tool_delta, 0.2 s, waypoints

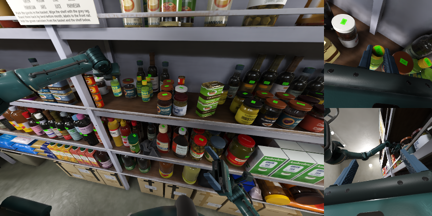R 172 392 215, -62 -75 23, 34 1 94, 100. L -277 203 601, -16 57 80, 98 -2 21, 26. Base. Head 10 35. Camera 1438, 0 57 82, 100 0 0

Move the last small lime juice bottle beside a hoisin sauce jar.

R500500500 L476515482503499499474 B500500500
